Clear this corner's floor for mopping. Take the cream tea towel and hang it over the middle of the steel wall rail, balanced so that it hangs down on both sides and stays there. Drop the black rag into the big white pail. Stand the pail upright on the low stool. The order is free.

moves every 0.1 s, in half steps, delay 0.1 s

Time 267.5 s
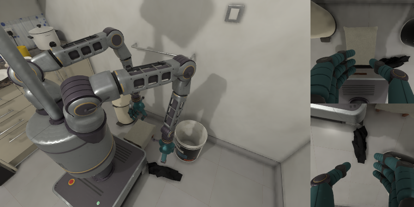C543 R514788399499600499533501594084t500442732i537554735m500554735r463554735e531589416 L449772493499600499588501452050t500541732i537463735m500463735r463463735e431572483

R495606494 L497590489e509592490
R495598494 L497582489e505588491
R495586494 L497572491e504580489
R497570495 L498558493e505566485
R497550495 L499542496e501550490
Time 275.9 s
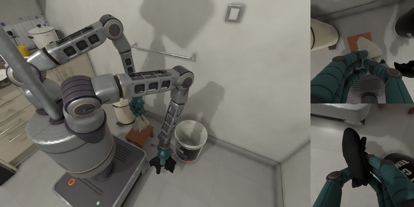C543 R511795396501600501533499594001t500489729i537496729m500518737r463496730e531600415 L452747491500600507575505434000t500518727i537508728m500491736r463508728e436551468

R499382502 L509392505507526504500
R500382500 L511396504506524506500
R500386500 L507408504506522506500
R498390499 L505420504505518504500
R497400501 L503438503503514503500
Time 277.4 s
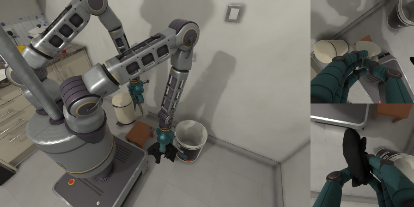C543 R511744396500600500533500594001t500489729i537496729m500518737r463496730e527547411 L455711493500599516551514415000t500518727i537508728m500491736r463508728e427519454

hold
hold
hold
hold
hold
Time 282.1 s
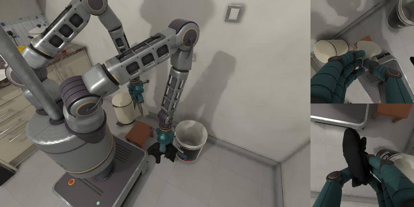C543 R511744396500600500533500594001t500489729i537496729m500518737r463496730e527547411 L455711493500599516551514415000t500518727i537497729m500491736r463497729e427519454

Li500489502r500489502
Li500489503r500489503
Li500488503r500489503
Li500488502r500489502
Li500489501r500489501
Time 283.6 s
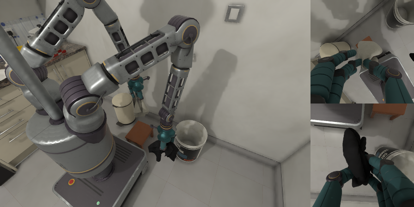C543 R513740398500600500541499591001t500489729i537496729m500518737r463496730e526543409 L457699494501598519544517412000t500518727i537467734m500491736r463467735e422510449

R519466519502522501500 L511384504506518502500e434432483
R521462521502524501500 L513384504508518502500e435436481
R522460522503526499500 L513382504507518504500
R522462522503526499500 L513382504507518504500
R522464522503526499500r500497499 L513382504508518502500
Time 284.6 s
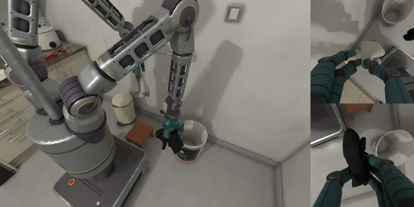C543 R526724409503600503576496565000t500490729i537496729m500518738r463495729e520526402 L464640496506595530512529405000t500518727i537467734m500491736r463467735e384479438

R533482534503526499500t500520490 L513382506507518504500
R537486535503526497500 L515382505507520504500
R539490536503524497500 L513382504508520502500
R542492539503524497500i500498500 L513382504508518502500
R544496539503526497500 L513380504508518502500
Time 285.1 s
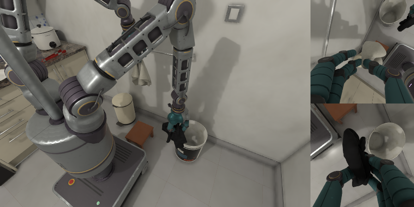C543 R535721418504600504589494545000t500490729i537496729m500518738r463495729e518523404 L468609498511593535495535407000t500518727i537467734m500491736r463467735e366472436

R544498541503526497500 L513380504508518502500
R545500542503524497500t500520490 L513382504508518502500
R547498544503524497500r500498499 L513382504508518502500
R547500544505526497500 L515382507508518502500
R547500544503526497500m500474490 L517382512508518502500
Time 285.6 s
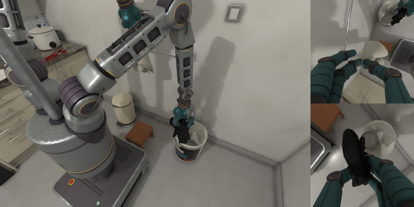C543 R548721429506600505597493523000t500490729i537495729m500519738r463495729e516527411 L472579499516591538479541411000t500518727i537467734m500491736r463467735e354470434

R545502542503526497500 L522386524508518502500
R545500544503524497500i500498499 L526392536508516502500
R546500540503524497500t500520490 L536404551508514502500
R545500542503524497500 L544416565508514502500
R544500541503526497500 L549438583506512500500
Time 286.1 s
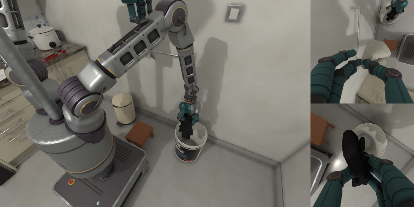C543 R560723441508600505600492500000t500491729i537495729m500519738r463495729e514532420 L479551506520589540464545418000t500518727i537467734m500491736r463467735e354470435

R542500541503524497500r500497499 L552456592505508497500
R537500537503520497500 L553476597505504497500
R533498529501518496500 L552488594505502497500
R526498525501514496500m500473489 L545500584
R522496522501512496500 L534502570
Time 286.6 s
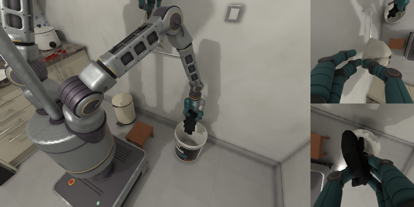C543 R571724450509599505597492479000t500491729i537494729m500519738r463494729e511539429 L493541529521589540458545422000t500518727i537467734m500491736r463467735e373477445

R516498516501510496500 L525502552
R513496512503508497500 L518500535
R506496506 L508500519
hold
hold
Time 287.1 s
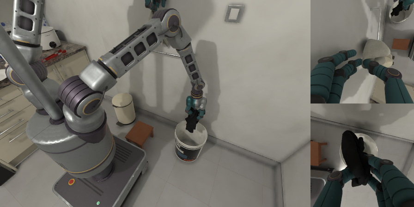C543 R576724455511599505595491471000t500491729i537494729m500519738r463494729e510542433 L499543542522589541458546422000t500518727i537467734m500491736r463467735e383483451

hold
hold
hold
R498494499500502500500 L496496499
R498494499
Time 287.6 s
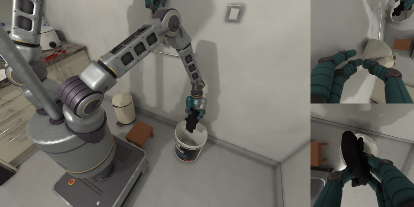C543 R576724455512599506595490471000t500491729i537494729m500519738r463494729e510542432 L500543542523588542458548423000t500518727i537467734m500491736r463467735e382483451

L494494498
hold
hold
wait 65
R501504496 L496514499
R504512495 L495534496
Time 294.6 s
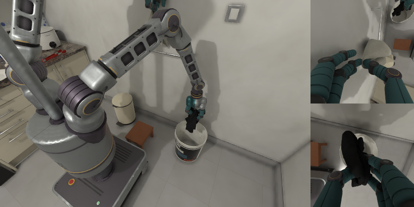C543 R576724455512599505595490470000t500491729i537494729m500519738r463494729e510542433 L499543542523588542459548423000t500517727i537467734m500491736r463467735e382483451

R506518494 L495552496
R508516494500500500500 L494556494
R509518492 L490554486
R509524492 L486548479
R509530490 L483542474
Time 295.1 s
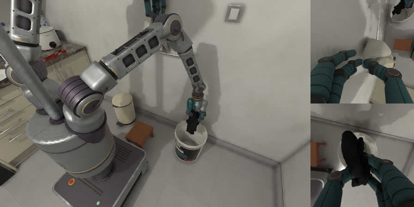C543 R578729453511599505595491470000t500491729i537494729m500519738r463494729e513547433 L499556541523588542459548423000t500517727i537467734m500491736r463467735e380481450

R509532490 L481540473
R511534491 L485544481
R511536491 L491546489
R514540490 L496550499
R511542493 L499550504
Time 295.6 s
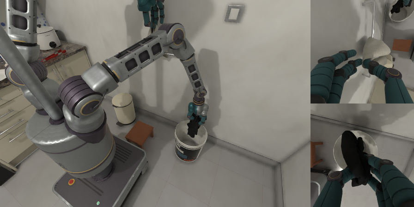C543 R581739451511599505595491470000t500491729i537494729m500519738r463494729e517556432 L496569535523587543459549423000t500517727i537467734m500491736r463467735e376479448

R509542492 L501546509
R506538494 L501544509
R506536494 L501542509
R504538495 L503540511
R503538497 L502536513
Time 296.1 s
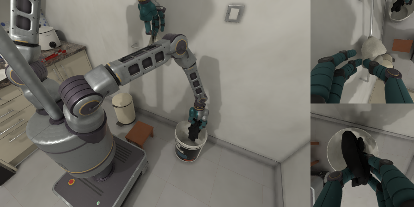C543 R584751450511599505595491470000t500491729i537494729m500519738r463494729e521567430 L497582538523588542458548423000t500517727i537467734m500491736r463467735e380481450

R499538496 L503538511
R499536497 L503538511
R498536499 L503536509
R500534500 L501536509500500500500
R499534497 L500534506497500501500
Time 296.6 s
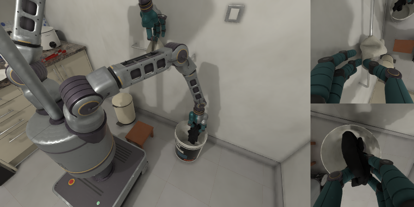C543 R585762449511599505595491470000t500491729i537494729m500519738r463494729e522578430 L499593541523588542458548423000t500517727i537467734m500491736r463467735e384484453

R500530500 L501532504
R498528499 L499530504496500501500
R500526500 L497532501496500501500
R499526497 L499530502496500501500
R498520499 L500532500495502503500
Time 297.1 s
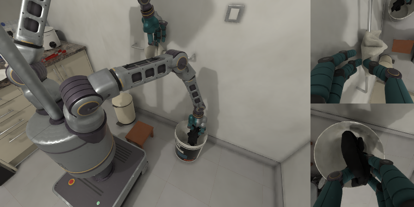C543 R585772449511599505595491470000t500491729i537494729m500519738r463494729e523587430 L500603543521589539458545421000t500517727i537467734m500491736r463467735e388488456

R498512499 L497532501
R498510499 L497530503497500501500
R500508500 L497524503
R498504499 L497512501498500499500
hold
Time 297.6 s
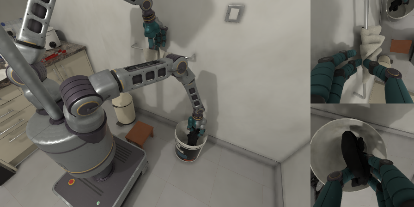C543 R585777449511599505595491470000t500491729i537494729m500519738r463494729e523592429 L500611543519591537457541420000t500517727i537467734m500491736r463467735e392491459

hold
hold
R498496499
hold
hold
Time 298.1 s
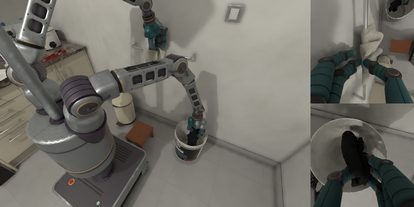C543 R585777449511599505595491470000t500491729i537494729m500519738r463494729e523592429 L500612543520591536457541420000t500517727i537467734m500491736r463467735e391492460

hold
hold
hold
hold
hold
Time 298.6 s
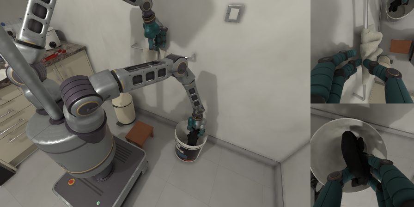C543 R585777449511599505595491470000t500491729i537494729m500519738r463494729e523592429 L500612543520591536457541420000t500517727i537467734m500491736r463467735e391492460

hold
hold
hold
hold
hold
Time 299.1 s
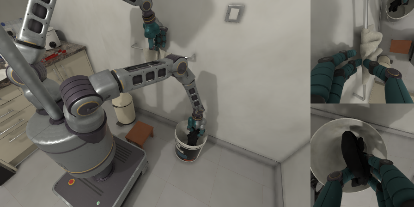C543 R585777449511599505595491470000t500491729i537494729m500519738r463494729e523592429 L500612543520591536457541420000t500517727i537467734m500491736r463467735e391492460

hold
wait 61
R498492499t500518491i500501500m500474490r500500499 L498498499t500515505i500505500m500479498r500505500
R498490499t500503496i500514503m500488493r500514503 L498500499t500524506i500499500m500478497r500499500
Rt500479502i500526504m500509496r500526504 L496500499t500534506i500493500m500466496r500493500
Rt500470503i500532504m500521497r500533504 Lt500520502i500490500m500478500r500490500
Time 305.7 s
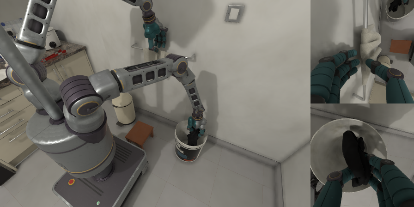C543 R585777449512599505595491470001t500490728i537502731m500519737r463501730e523592429 L500613543520591536457541420030t500532732i537468734m500474733r463468735e392492460

R500494500t500465504i500534503m500522498r500538503 Lt500507499m500489501
Rt500479502m500515500r500525502 Lt500499499m500499502r500497500
Rt500491501r500512501
Rm500501500 Lt500498500
hold
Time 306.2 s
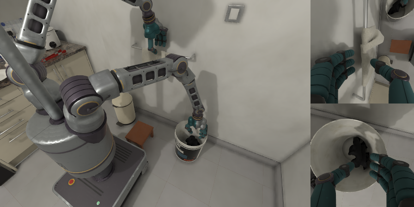C543 R585777449511599505595491470057t500456732i537540734m500541734r463541735e523592429 L500613543520591536457541420058t500545732i537459735m500459734r463459735e392492460

Rt500501500 Lt500499500
hold
L498494499
L498478499
L496458499
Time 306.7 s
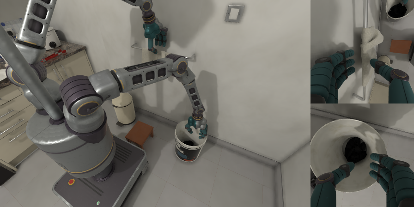C543 R585777449511599505595491470056t500457732i537541735m500541734r463541735e523592429 L500612543520591536457541420056t500544732i537459735m500459734r463459735e392492460

L497438497
R498492499 L494428494
R498480499 L486428479
R503466499e494486511 L474436456
R518450495e495478509 L459458426
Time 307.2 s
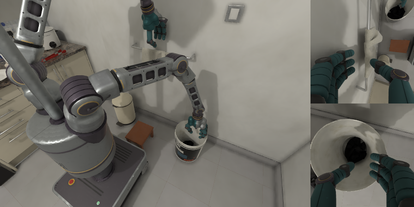C543 R585775449512599505595491470056t500457732i537541735m500541734r463541735e523591429 L499597541520591536457541420056t500544732i537459735m500459734r463459735e387488457

R535448490 L448480408499500502500
R566460483 L446496399
R586478481 L448504399499502504500
R587492477 L460524401498508506500
R575496482 L473544405498512506500
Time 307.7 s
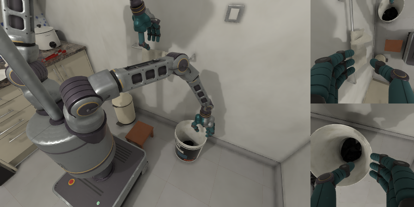C543 R599766446510599505595492470056t500457732i537541735m500541734r463541735e525588427 L487594517521590537456543421056t500544732i537459735m500459734r463459735e372477445

R552506489 L494568420498518508500
R529516495 L512584437499522508500
R509516497 L527594454498526508500
L537596463498528506500
L537594470498528506500
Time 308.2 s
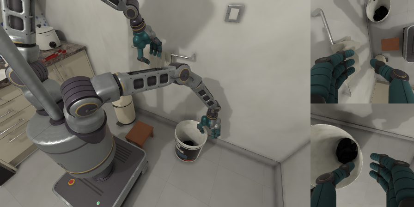C543 R609770444510599505595492470056t500457732i537541735m500541734r463541735e527600422 L490615499523591533439540431056t500544732i537459735m500459734r463459735e375477441

L537596470499526504500
L538594472499526502500
L538596472501528503500
L541594471501528503500
L541596469501528503500
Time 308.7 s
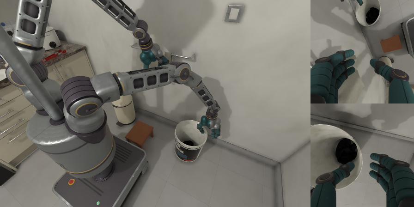C543 R609769444512599505595491470056t500457732i537541735m500541734r463541735e527598422 L501641492525593528422536449056t500544732i537459735m500459734r463459735e393487446

L539594470499528502500
L538596472500528500500
L540594473500528500500e570564524
L541596471502528501500e570568524
L541594471502526501500e567574521
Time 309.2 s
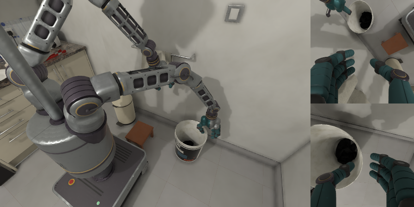C543 R609769444512599505595490470056t500457732i537541735m500541734r463541735e527598422 L512667484526594522410532470056t500544732i537459735m500459734r463459735e411501451

L541596469500528500500e563580518
L540594473502528501500e560582515
L540594473502528501500e558586516
L541594471500526500500e555590518
L542596474500526500500e551596518
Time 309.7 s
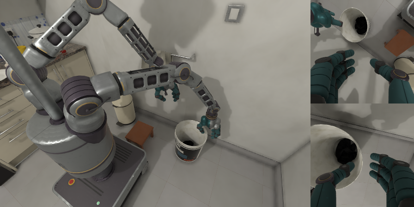C543 R609769444512599505595490470056t500457732i537541735m500541734r463541735e527598422 L523693476526595516404528493056t500544732i537459735m500459734r463459735e427521456

L542594474500526500500
L540596473502526501500
L537598476503524499500
L534600477501522498500
L529602482501520496500
